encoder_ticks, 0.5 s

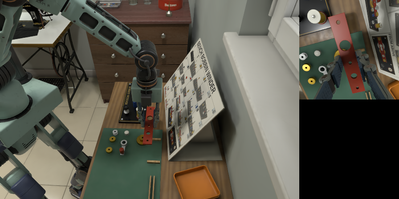R joints -12 33 16 101 -11 47 100, 483 207 898, -1 0 -100, 92 40 0, 31. Torso joints 336. Base. Camera 766 -279 1512, -37 65 -67, 89 46 -4
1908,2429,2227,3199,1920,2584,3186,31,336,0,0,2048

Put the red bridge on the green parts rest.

1955,2526,2194,3156,1903,2525,3117,1,336,0,0,2048
